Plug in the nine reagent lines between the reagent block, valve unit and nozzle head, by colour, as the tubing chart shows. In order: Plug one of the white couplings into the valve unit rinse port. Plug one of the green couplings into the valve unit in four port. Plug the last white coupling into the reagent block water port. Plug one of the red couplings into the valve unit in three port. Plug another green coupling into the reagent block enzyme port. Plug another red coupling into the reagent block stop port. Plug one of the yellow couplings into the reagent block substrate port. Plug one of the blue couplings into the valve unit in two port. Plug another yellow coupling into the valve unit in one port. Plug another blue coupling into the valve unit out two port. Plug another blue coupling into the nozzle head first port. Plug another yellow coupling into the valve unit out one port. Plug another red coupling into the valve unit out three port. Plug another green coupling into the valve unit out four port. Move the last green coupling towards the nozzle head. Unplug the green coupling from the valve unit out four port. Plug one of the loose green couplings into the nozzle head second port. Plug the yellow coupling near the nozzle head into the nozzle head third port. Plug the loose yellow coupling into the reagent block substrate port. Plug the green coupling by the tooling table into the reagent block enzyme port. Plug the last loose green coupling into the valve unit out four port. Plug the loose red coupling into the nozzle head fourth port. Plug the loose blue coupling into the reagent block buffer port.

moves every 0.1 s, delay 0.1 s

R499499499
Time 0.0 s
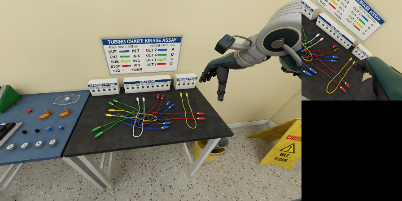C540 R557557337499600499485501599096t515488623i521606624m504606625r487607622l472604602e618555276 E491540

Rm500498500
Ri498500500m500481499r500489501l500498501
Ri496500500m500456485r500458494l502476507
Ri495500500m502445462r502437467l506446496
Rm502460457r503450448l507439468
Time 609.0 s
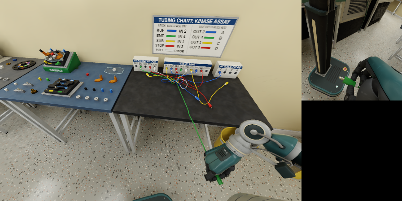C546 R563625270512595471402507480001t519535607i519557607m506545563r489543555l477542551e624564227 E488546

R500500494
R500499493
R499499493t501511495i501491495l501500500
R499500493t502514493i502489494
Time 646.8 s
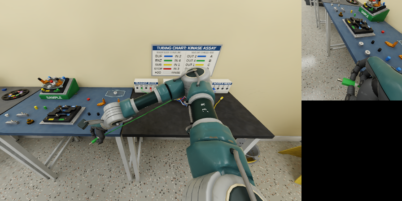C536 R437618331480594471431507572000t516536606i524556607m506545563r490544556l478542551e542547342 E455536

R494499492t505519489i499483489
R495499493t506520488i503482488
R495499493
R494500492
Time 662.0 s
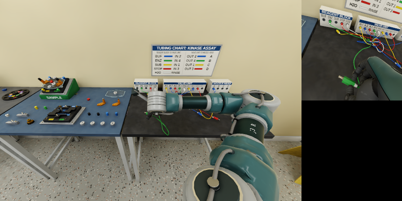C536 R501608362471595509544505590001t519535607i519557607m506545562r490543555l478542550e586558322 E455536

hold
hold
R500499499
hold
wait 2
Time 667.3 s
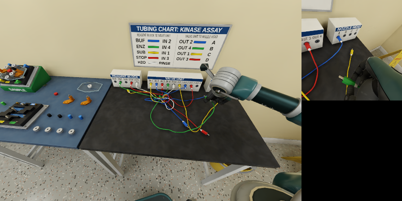C546 R581606353482598511592512538001t519535607i519557607m506545563r490543555l478542550e619560276 E486546

R548517531500524509500t500512494i502490495
R547521530510526510500t500514492i502488493
R545524529517527509500t501516491i502486492
R538524527519524506500t502518489i501485490
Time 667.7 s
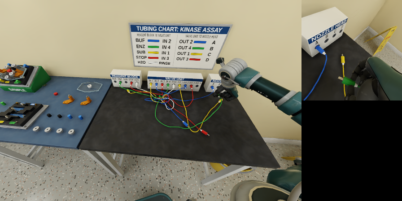C546 R601613367475594523597525504001t517535606i522557607m506545563r490543555l478542550e618561277 E486546

R529523526518519504500t504519489i500483489
R517519526513511501500t505520488i502483488
R509515524506505500500
R503510520
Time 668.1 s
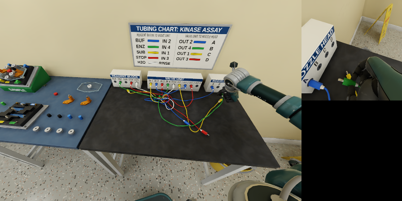C546 R612622379478586547594531488000t517535606i519557606m506545563r490543555l478542550e616566280 E486546

R502506515
R501502510t503518489i503484490
R500500506t503514492i503488493m500500499
Rt502510495i501492496
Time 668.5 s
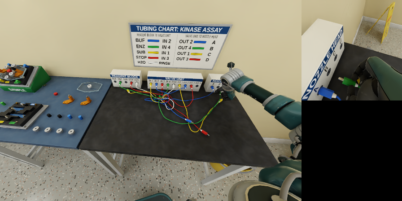C546 R613625386478586547594531487001t517535606i519557606m506545563r490543555l478542550e613568284 E486546

Rt502509496i501493497
hold
hold
R501499503497500500500
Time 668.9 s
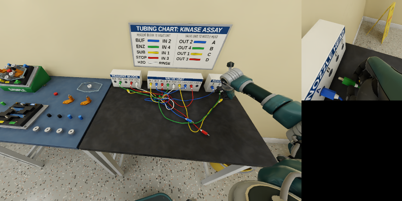C546 R613625386478585547594531487001t517535607i519557607m506545562r490543555l478542550e613569284 E486546

R503499507493500500500
R503499509492500501500
R502498508492501501500
R502498506493501501500
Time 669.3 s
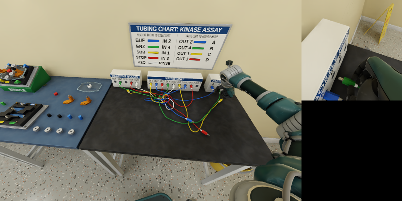C546 R614625389477589539594531484001t517535607i519557607m506545562r490543555l478542550e608571291 E486546

R501498504495500501500
R500499502
R500498501
R499496501
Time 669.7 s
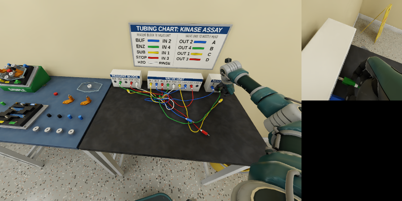C546 R615625391476591533593531482001t517535607i519557607m506545562r490543555l478542550e605571295 E486546

R498494500
hold
R499498500t502510495i502491495m500500501
R500500501
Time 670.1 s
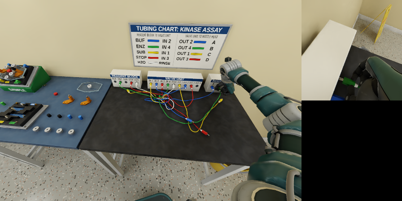C546 R615624391476591534593531482001t518535606i518557607m506545562r490543555l478542550e605571295 E486546

R500501501
R500501501t502512494i502489494
Rt503514493i502487492
Rt503516491i502485490
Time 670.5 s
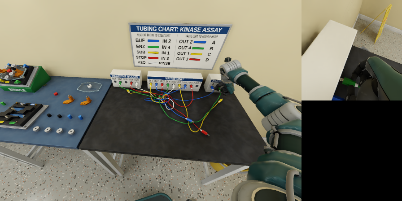C546 R615625392476591534593531482001t517535606i520557607m506545563r490543555l478542550e605571296 E486546

Rt504518490i503483489
Rt504519488i502481487
Rt504520488i503481487
R499498500499501500500
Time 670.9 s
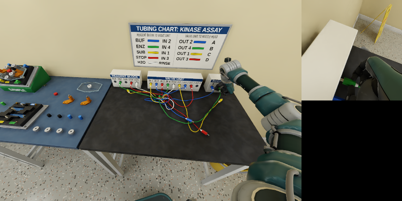C546 R615625392476591534593531482000t517536606i519557607m506545563r490543555l478542550e605571296 E486546

R499499502498501500500
R498499504498501500500
R497499506499502500500
R497499508499503500500
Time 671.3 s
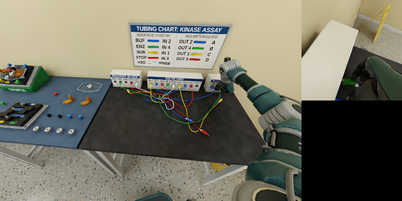C546 R615625393477592532593530480000t516536606i519557607m506545563r490543555l478542550e602572299 E486546

R496498509500503500500
R496499510501503500500
R497499510501503500500
R496499509t505520487i503481488
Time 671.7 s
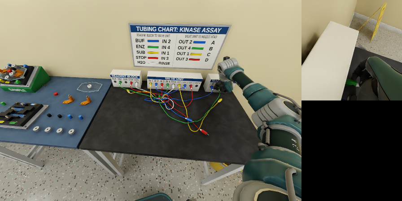C546 R615625396479592533592530475000t515536606i519557607m506545563r490543555l478542550e599572303 E486546

R496498507
R495499507
hold
hold
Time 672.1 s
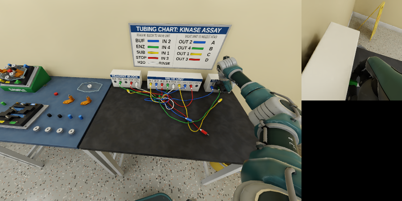C546 R615625396479592533591530473000t513537605i519558607m506545563r490543555l478542550e598572304 E486546

R495499503t503510495i501489495
R494499500t500499500i500499500
Ri501500500
Rt500498500i501500499
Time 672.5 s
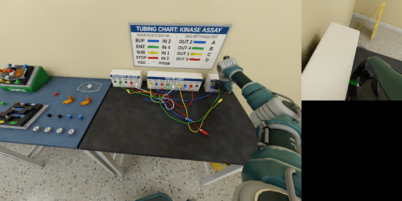C546 R614625395479592533592530474001t513536605i519560608m506545563r490543555l478542550e599572302 E486546

Rt500498500i500500499
Rt500496500i500500499
Rt502493502i500502499m500499504r500498504l500498503
R497498498t504492503i499502499m500499506r500499503
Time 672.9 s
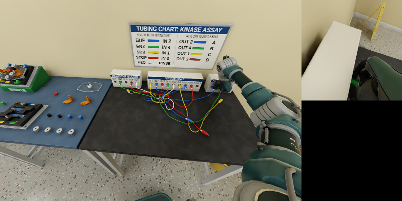C546 R614625395479592533592531474006t513533605i519564608m506545564r490543556l478542551e599572302 E486546

R499493494t505493502i499502500m500500506r500498507l500499504
R501486490t504495501i499501500m500500506r500499504l501499503
R501476483500503499500t502499500m500499505l501498504
R497470477500507498500t500502500i500499500m500499504r500500502l501498503
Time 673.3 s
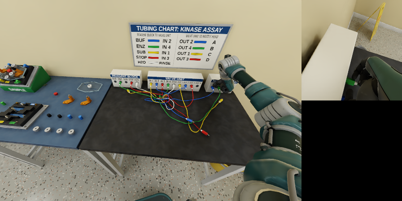C546 R614619392480592533591530473014t519526607i517566608m506544572r490541562l479539556e603570298 E486546

R483472475498519493500t499503500l501499503
R469481476496531488500i500499500r500500502
R463505479495534486500r500500502e476507525
R467527481495531488500l500501501e474510525
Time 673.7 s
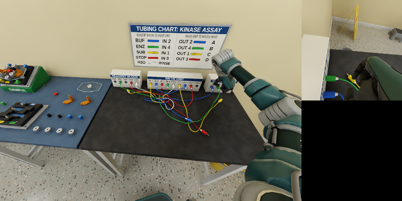C546 R605613382505594532578516440010t518529607i518565608m506543574r490541564l479538559e600569302 E486546

R478533485495523492500r500499502e478507519
R487526490496514495500e484504512
R494513494498507498500e491501507
hold
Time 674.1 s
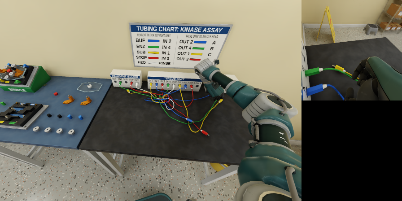C546 R600624378521595524563506423010t518529607i518565608m506543574r490540566l479539559e594571307 E486546

hold
hold
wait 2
R510501498501499501500
R523503496503498502500
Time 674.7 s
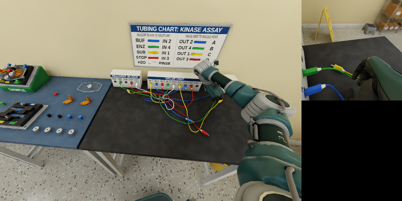C546 R601624378520595525563507423010t518529607i518565608m506543574r490540566l479539559e595571306 E486546

R534504493504497502500
R535506492504497503500
R526511494503498502500
R514516497501499501500
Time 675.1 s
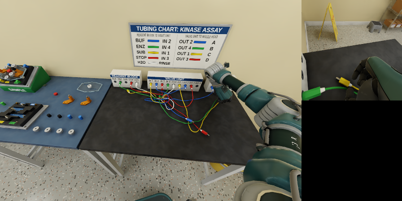C546 R614628376515594530565513426010t518529607i518565608m506543574r490540566l479539559e602571300 E486546

R504515499
R500512498
R501506496
R503501494
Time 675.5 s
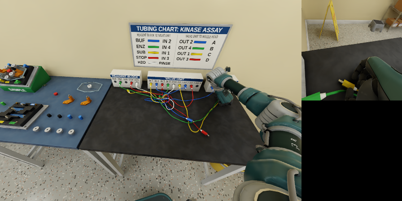C546 R616633375515594530566513426010t518529607i518565608m506543574r490540566l479539559e602572299 E486546

R504499494
R503500494
R502501496499499499500t499501499
R500503498497500497500
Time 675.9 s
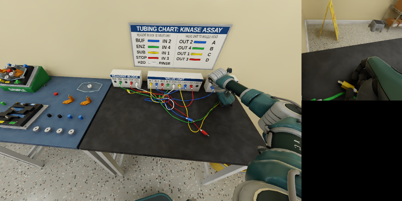C546 R618633374515594530566513426010t518529607i518565608m506543574r490540566l479539559e603572298 E486546

R498505500496500497500
R498505500497500497500
R499503499498500498500
hold
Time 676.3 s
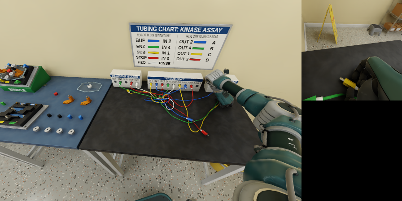C546 R618635374519595525566507426010t517529606i518565607m506543574r490540566l479539559e601573300 E486546

Rt500500501
Ri500500501
Rt500503501i500498501
Rt500505500i500496501
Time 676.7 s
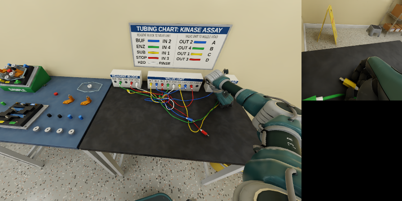C546 R618635374519595525566506426009t518530607i518564607m506543574r490540566l479539559e600573301 E486546

R499502499i500495501
Ri501495500
Ri500495500
Rt500502498i501497498r500500499
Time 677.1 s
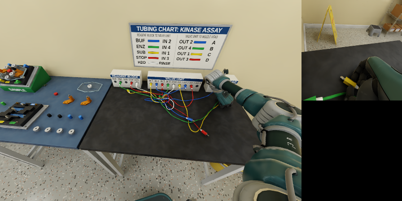C546 R618635374519595525566506425003t518533607i518559608m506543574r490540566l479539559e600573301 E486546

Rt501511494i502489494m500500498r500500498l500500498
Rt502519489i504483489m500500497r500500497
Rt502520488i504482489m500500497r500500497l501500497
Rt502520489m500500497r500500497
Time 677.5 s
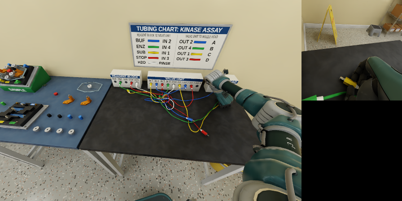C546 R617635374519595525566506426001t519534605i519557606m507543571r491540563l479539557e600573301 E486546

Rm500500497r500500497l501500498
Rt502520489i504482489m500500497r500500497l500500498
Rm500500497r500500497l500500498
hold
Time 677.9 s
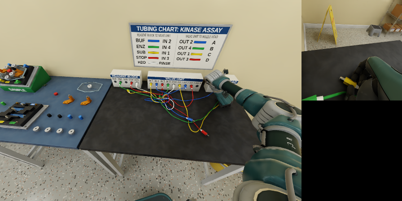C546 R618635374519595525566506426000t519535606i519557607m507543567r491540560l479539554e600573301 E486546

Rt502520488i504481488m500500497r499501497l500501498
hold
hold
R496499495t502521488m500501498r500501499l500501499
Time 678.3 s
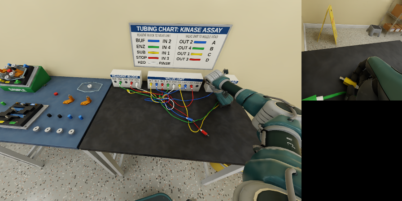C546 R617635374519595525566506426000t519535606i519557607m507543564r490540557l479540552e600573301 E486546

R492498492
R489497489
R487496487t501517490i503484490m500501499r500501499l500501499
R486489487t501513493i502487493m500501498r500501498l500501498
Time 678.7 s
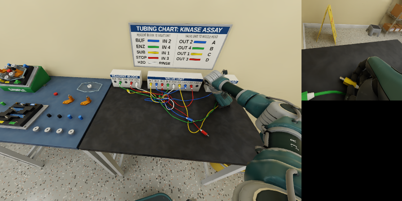C546 R613635370519595525567506426001t518535606i519557607m507545563r490541557l478542551e603573298 E486546

R490481489501499500500t501510495i502490495m500501499
R503472493506495501500t501512494i501488494r499502499
R516468496511488503500t502514492i500486492m500500501
R524472498512478505500t503516491i501484490l500500501
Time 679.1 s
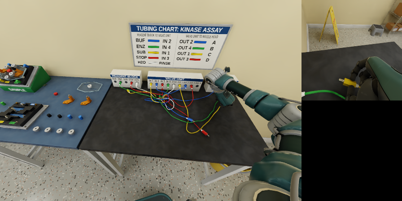C546 R614624368515593534572513432001t517535606i521557608m507546562r490543555l478542550e610567290 E486546

R524482498512469506500t503514493i501486492
R520490499510465506500t502512494i501488493
R516495502508466506500t502514492i503486492
R510503516505475505500t502516491i503485490
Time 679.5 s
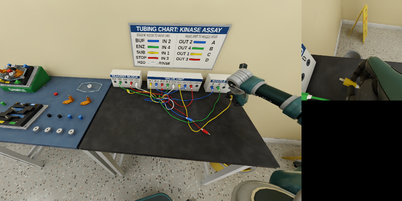C546 R622619369487587548593528475001t517535606i519557608m507545562r489543555l478542551e620558272 E486546

R506510530503486503500t503518489i503483488
R502513536501494501500t503520488i504481487
R501512532t504521487i504480486
R500508524
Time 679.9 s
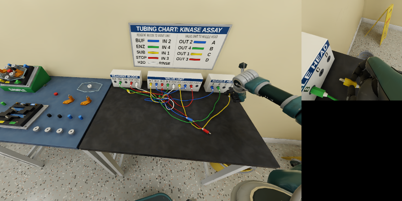C546 R624624382478585547594531488001t516535606i519556607m507545562r489543555l478542551e616563279 E486546

R500505517
R500502510t504519489i504482488
R500501505t503515492i503486491m500500499l501500500
Rt502510495i502490494l500500499
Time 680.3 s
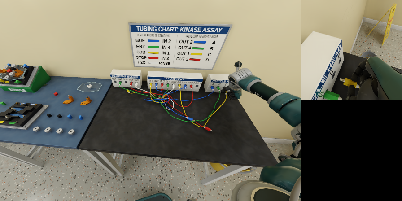C546 R624626388478585548594531488001t516535606i519556607m507545562r489543555l478542551e613566285 E486546

R499499500t502510496i502490495
R499499499
Rm500500501l501500501
hold
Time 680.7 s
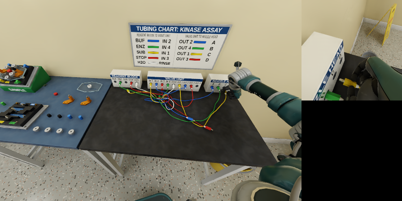C546 R624626388479585548594531487002t516534607i519556608m507545562r489544555l477542550e613566285 E486546

hold
R501498502495500500500
R502497506489501501500
R501497508488501502500
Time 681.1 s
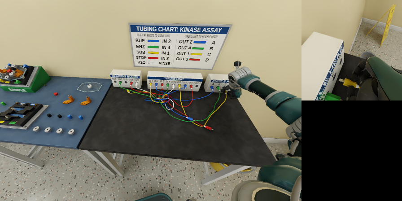C546 R625625389478588541594531485002t516534607i519556608m507545562r489544555l478542551e610567290 E486546

R501497506491501502500
R501498502495501501500
R500498500
R499496500
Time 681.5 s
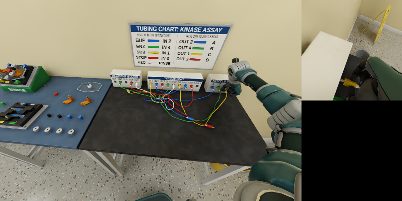C546 R625625391476591533593531481002t516534607i519556608m507545562r489544555l478542551e606568295 E486546

R498494500
R498495500t501512494i501489494
R499498500t501511494i501490494
R499501501
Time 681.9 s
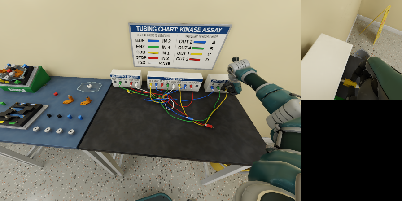C546 R625624391477591533593531481002t516534607i518557608m507545562r489544555l478542551e605567296 E486546

R499502501t502512494i503489494
hold
Rt503513493i501487492
Rt503515491i496487491
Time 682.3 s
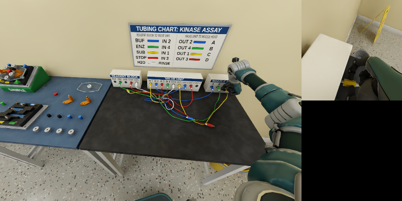C546 R626625392477591533593531480000t515535606i525556608m507545562r489544555l478542551e605568297 E486546

Rt503517490i497485490
Rt505518489i503482487
Rt505520488i505480486
hold
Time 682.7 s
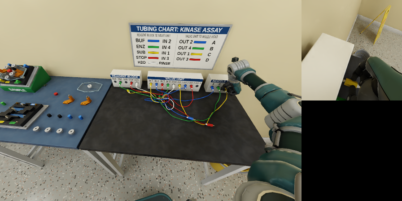C546 R625625392477591534593531481000t515536606i518557608m507545562r489544555l478542551e605568297 E486546

hold
R498499500499500500500
R497499502499501500500
R496498504499502500500
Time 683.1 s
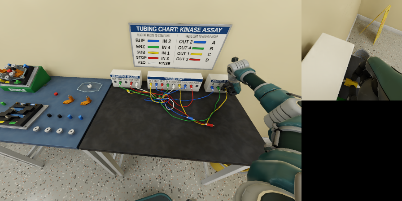C546 R625625392477592533593531480000t515536605i518557608m507545562r489544555l478542551e604568298 E486546

R496498506499502500500
R496498508499503500500
R495499508500503500500
R495499509500503500500
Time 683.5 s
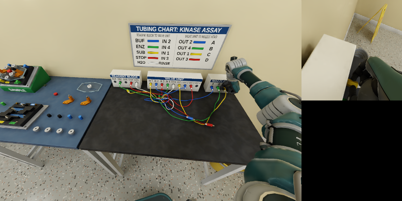C546 R625625394478592532592531475000t514536605i518557608m507545562r489544555l478542551e601568302 E486546

R496499510500502500500
R495498510
R495499507500500500500
R494498506
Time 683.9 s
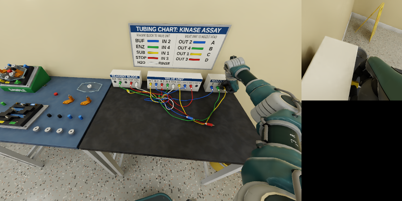C546 R625625396479592533591530472000t513537605i518557608m507545562r489544555l478542551e598568305 E486546

R493499506
R493499506501499500500
hold
hold
